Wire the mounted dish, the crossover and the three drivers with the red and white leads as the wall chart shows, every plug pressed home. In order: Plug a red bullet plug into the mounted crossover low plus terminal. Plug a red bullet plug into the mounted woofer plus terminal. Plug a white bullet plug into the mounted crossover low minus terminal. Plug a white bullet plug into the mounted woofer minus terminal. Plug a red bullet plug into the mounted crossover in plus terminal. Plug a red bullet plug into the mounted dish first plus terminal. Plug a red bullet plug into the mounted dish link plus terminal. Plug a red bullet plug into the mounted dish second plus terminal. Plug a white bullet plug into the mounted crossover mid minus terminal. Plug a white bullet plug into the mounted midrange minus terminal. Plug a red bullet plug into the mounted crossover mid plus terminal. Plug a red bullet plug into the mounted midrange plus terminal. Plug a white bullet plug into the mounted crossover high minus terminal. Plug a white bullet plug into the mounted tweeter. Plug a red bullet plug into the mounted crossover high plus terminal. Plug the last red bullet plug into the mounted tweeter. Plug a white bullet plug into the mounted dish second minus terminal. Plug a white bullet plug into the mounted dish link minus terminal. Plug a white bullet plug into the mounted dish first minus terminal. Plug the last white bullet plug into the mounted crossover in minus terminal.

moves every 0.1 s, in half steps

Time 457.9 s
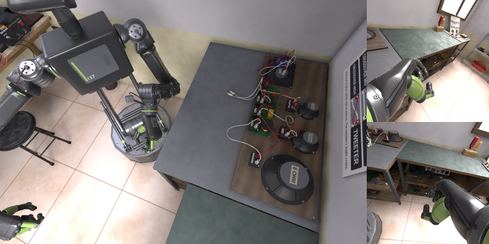C563 R364667250522591535583501445011t518528607i518565607m507544574r490540566l478539559e298642310 L445668307443560445429497571010t517471607i518435608m506457574r490460566l478461559e466696401

B504503542
B505503549
B506504555
B507504561
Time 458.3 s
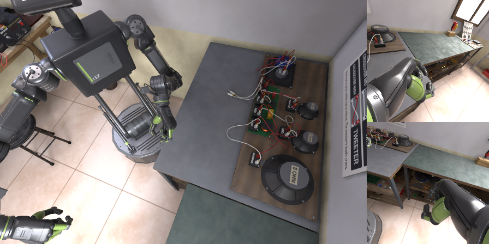C563 R392667248516591538591501458011t518528607i518565607m507544574r490540566l478539559e316642298 L463668317452560437419497559010t517471607i518435608m506457574r490460566l478461559e469696412

B507505565
B507505570
B507506574
B508506577
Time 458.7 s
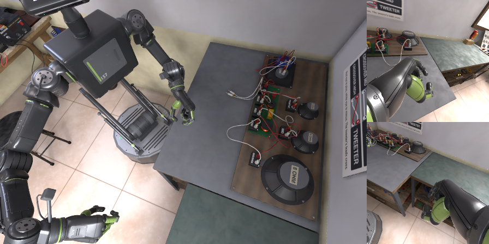C563 R430667253508591540598501478011t518528607i518565607m507544574r490540566l478539559e344642286 L485668335466560428409497541010t517471607i518435608m506457574r490460566l478461559e471696429

B508506580
B508506583
B509506585
B509506585
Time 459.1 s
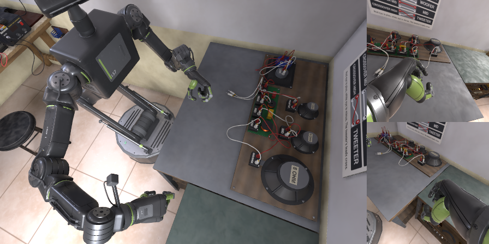C563 R472667268498591541600501503011t518528607i518565607m507544574r490540566l478539559e380642279 L505668361485560422401497517010t517471607i518435608m506457574r490460566l478461559e468696448

B509507585
B509507584
B509506584
B508506583
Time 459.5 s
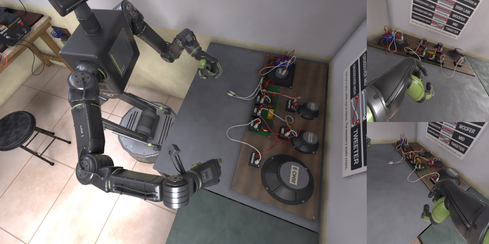C563 R510667293487591539596502528011t518528607i518565607m507544574r490540566l478539559e418642281 L519668392505560420400497492010t517471607i518435608m506457574r490460566l478461559e461696467

B508506580
B508506577
B508506574
B507505569
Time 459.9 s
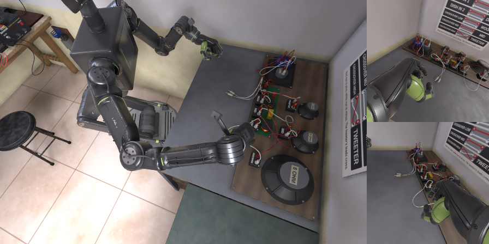C563 R537667324479591535587502549011t518528607i518565607m507544574r490540566l478539559e452642291 L524668422523560424405497470010t517471607i518435608m506457574r490460566l478461559e450696483

B506505565
B506504561
B506504554
B505503548
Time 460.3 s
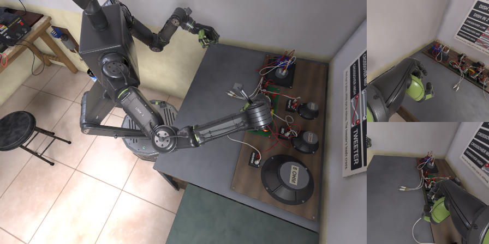C563 R553667351473591531578501563011t518528607i518565607m507544574r490540566l478539559e475642305 L523668445536560429411497454010t517471607i518435608m506457574r490460566l478461559e439696493

B504503542
B504503536
B503502528
B502501520
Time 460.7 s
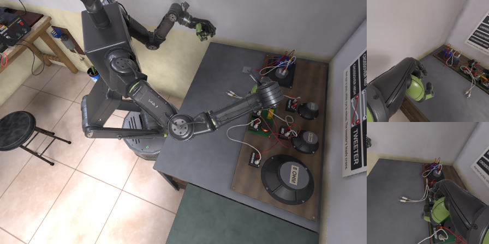C563 R560667368470591528571502571011t518528607i518565607m507544574r490540566l478539559e488642315 L521668458542560432417497445010t517471607i518435608m506457574r490460566l478461559e432696498

B501501513
B501501506
hold
hold
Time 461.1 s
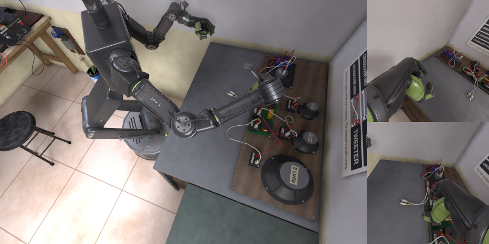C563 R561667370470591527570501572011t518528607i518565607m507544574r490540566l478539559e491642317 L520668460544560433418497444010t517471607i518435608m506457574r490460566l478461559e430696499

hold
R493522517
R489550537
R485582559
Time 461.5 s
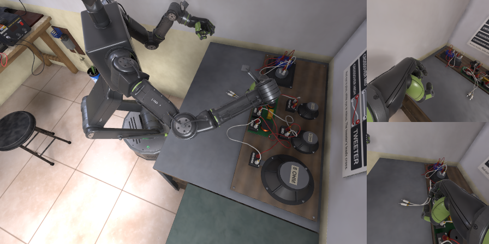C563 R560674375470591527570501572011t518528607i518565607m507544574r490540566l478539559e491644317 L520668460544560433417497444010t517471607i518435608m506457574r490460566l478461559e430696499

R481598568
R486584550
R491556527500502500500
R496530511
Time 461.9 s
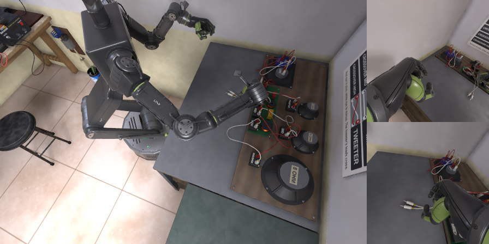C563 R557691384469591527570502571011t518528607i518565607m507544574r490540566l478539559e490651319 L520668460544560433418497444010t517471607i518435608m506457574r490460566l478461559e430696499

R496512505
hold
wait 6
R499498504
R498498506
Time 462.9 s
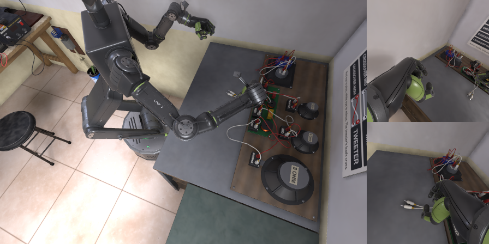C563 R557692385470591528570502571011t518528607i518565607m507544574r490540566l478539559e490652319 L520668460544560433418497444010t517471607i518435608m506457574r490460566l478461559e430696499

hold
hold
hold
R480512518494500504500t500505500i500496501
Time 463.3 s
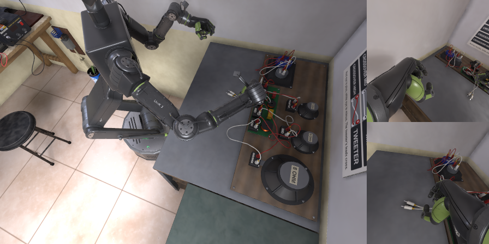C563 R557692385470591527570502571011t518528607i518565607m507544574r490540566l478539559e490652319 L520668460544560433417497444010t517471607i518435608m506457574r490460566l478461559e430696499

R462528536491500507500
R453538546490502509500i501495500
R455536542490502509500i501494500e501504503
R472534526t500501500i501495500
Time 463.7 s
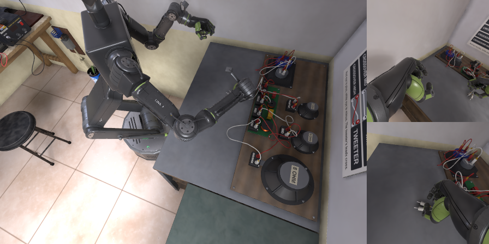C563 R548700394464591521570512570003t518533607i519558608m507544574r490540566l478539559e490653320 L520668461544560433418497444010t517471607i518435608m506457574r490460566l478461559e430696499

R490530509499500502500t500502500i500495500
R497528501t500503500i500495500
R497520501t500503499i501495499
R497510501t500499499i500499499
